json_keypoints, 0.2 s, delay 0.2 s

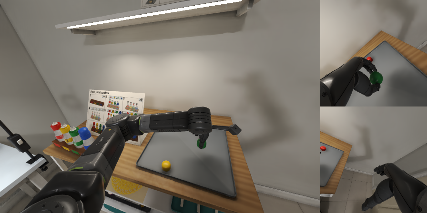R 448 -158 408, 0 0 -100, 100 0 0, 96, tips 15 -12 123, 21 106 124, 4 106 125, -13 107 122, -28 104 102. L 519 177 100, 1 0 -100, -96 -29 -1, 33, tips 15 -23 124, 24 -71 125, 6 -71 125, -10 -43 56, -22 -42 51. Base. Camera 124 59 512, 65 58 -49, 63 -77 -7
{"right": {"points": [447.9, -158.1, 527.7, 390.0, -157.9, 407.7, 506.0, -158.1, 407.8], "thumb": [15.0, -12.1, 123.1], "index": [21.1, 105.7, 124.2], "middle": [4.0, 106.3, 125.3], "ring": [-12.5, 106.7, 121.6], "little": [-28.1, 104.4, 102.2]}, "left": {"points": [517.6, 176.9, 220.0, 494.0, 169.2, 99.7, 544.6, 184.4, 100.4], "thumb": [15.0, -22.9, 124.1], "index": [24.0, -70.7, 125.1], "middle": [5.9, -70.8, 125.0], "ring": [-10.2, -43.3, 55.9], "little": [-21.8, -41.8, 51.3]}, "base": [0.0, 0.0, 0.000]}

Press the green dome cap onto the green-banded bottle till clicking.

{"right": {"points": [448.1, -158.2, 527.6, 390.1, -158.0, 407.6, 506.1, -158.3, 407.6], "thumb": [14.9, -12.0, 123.1]}, "left": {"points": [462.0, 268.4, 244.5, 444.0, 263.9, 124.5, 481.3, 272.5, 124.6], "thumb": [18.1, -54.4, 113.8], "index": [22.2, -54.5, 120.2], "middle": [6.0, -54.6, 119.1], "ring": [-10.4, -42.8, 56.0], "little": [-21.1, -40.9, 52.1]}, "base": [0.1, -0.1, 0.000]}
